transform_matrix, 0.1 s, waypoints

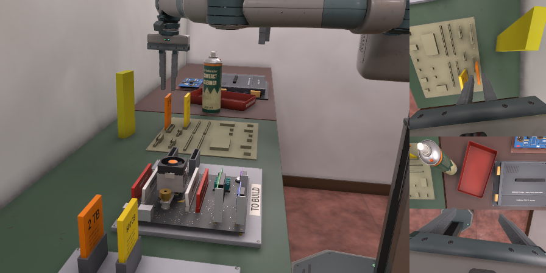R 475 -298 270, 0 0 -100, 0 -100 0, 128. L 719 152 142, 0 1 -100, 99 14 1, 22. Base. Camera 266 1342 411, 25 -91 -33, -96 -27 3
right matrix: 1.000 0.000 -0.002 0.475 0.000 -1.000 0.001 -0.298 -0.002 -0.001 -1.000 0.270; gripper: 0.128
left matrix: -0.144 0.990 0.004 0.719 0.990 0.144 0.008 0.152 0.007 0.005 -1.000 0.142; gripper: 0.022
base: 0.000 0.000 0.000

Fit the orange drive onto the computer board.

right matrix: 1.000 0.000 -0.001 0.475 0.000 -1.000 0.000 -0.297 -0.001 0.000 -1.000 0.270
left matrix: -0.144 0.990 0.008 0.719 0.990 0.144 0.004 0.152 0.003 0.009 -1.000 0.139
